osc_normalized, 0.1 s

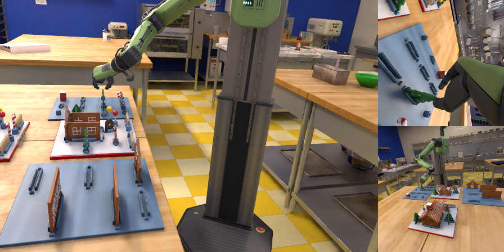R 231 -582 102, -53 -37 -77, 54 -84 3, 11, tips 15 29 124, 15 66 126, 6 44 74, -10 40 66. Base. Camera 1398 145 471, -90 -25 -36, -30 95 8

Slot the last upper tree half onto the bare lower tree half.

[-0.001, -0.001, -0.081, 0.028, -0.034, -0.008, 0.78, 0.000, 0.000, 0.000, 0.000, 0.000, 0.000, 0.000, 0.000, 0.000, 0.000, 0.000, 0.000, 0.000, 0.000, 0.000]
